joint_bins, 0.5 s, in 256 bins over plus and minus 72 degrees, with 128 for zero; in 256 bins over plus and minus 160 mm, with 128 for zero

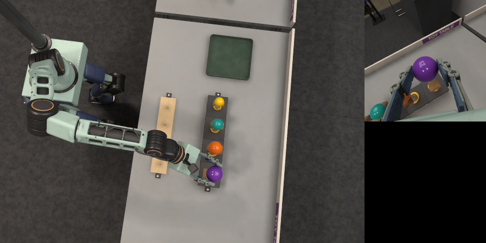R joints 68 46 66 81 -62 34 -153, 710 -328 265, 72 -22 -66, -29 -96 0, 58. Torso joints 290. Base. Camera 609 -371 1499, -3 17 -98, 99 13 0

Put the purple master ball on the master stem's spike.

127 128 126 130 126 125 130 91 128 128 128 128
